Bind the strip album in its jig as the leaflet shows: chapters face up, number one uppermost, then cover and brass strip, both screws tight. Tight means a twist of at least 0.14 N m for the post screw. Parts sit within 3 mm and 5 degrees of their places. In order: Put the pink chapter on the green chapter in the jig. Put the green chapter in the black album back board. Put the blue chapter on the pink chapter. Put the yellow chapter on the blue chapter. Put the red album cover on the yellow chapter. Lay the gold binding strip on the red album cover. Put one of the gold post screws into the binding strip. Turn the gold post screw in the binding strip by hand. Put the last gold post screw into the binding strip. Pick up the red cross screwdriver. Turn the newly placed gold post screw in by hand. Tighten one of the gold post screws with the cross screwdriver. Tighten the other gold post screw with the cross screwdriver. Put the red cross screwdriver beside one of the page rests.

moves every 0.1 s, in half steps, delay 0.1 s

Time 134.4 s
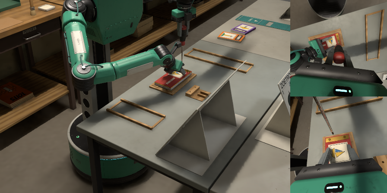C533 R542722648541570558582500442055e436687575 L544676657500600503581498558028e591619736

L490498510499390502500e494478511
L490498510500390500500e492476509
L487498510499392502500e491474511
L487498510499392502500
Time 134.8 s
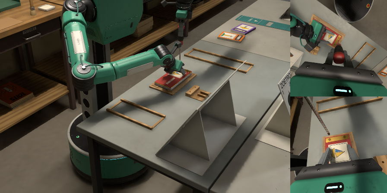C533 R542722648541570558582500442055e436687575 L542677659497600503514498599028e589614739

L490498510498398499500
L492498507500436500500
L496498502500476500500
hold
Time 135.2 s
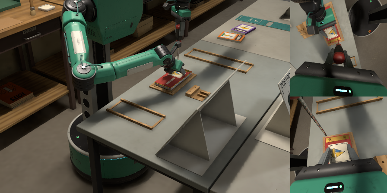C533 R542722648541570558582500442055e436687575 L541676661497600501458498591028e588609741

hold
L497508500
L497518500500500497500
L497522500
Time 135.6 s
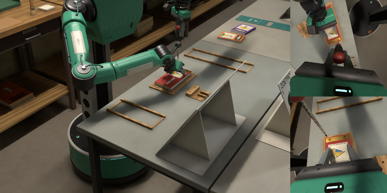C533 R542722648541570558582500442055e436687575 L541678660497600501457498590028e588609741

L497518500500500497500
L499514502
L499510502
L499506502
